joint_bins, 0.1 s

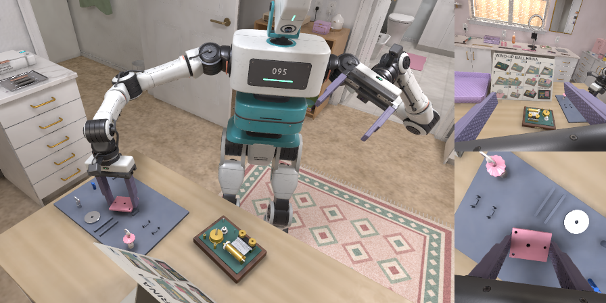R joints 53 66 -48 81 -100 90 14, 486 -464 844, 7 10 -99, -8 -99 -11, 73. L joints 50 57 -12 139 -105 68 44, 450 132 1192, 72 -63 -30, -56 -78 29, 128. Torso joints 332. Base. Camera 1086 -131 1562, -78 -2 -62, -7 100 6

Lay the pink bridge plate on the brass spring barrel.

131 126 129 134 126 132 148 133 128 128 128 128 128 128 128 255 128 128 128 128
